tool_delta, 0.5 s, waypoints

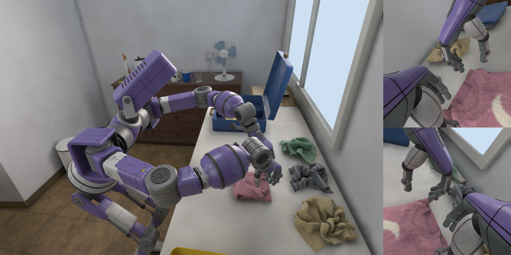R 226 606 627, -10 99 6, 86 6 51, 40, tips 15 19 124, 21 74 125, 4 74 126, -13 74 122. L 235 608 738, -11 99 -2, -74 -7 67, 40, tips 15 -19 124, 21 -74 125, 4 -74 125, -12 -75 122. Base. Camera 690, -4 49 87, 100 7 0

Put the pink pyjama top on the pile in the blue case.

R561418512442484524501t500500500i500500500m500500500r500499500 L566581511559483465501t500500500i500500500m500500500r500500500
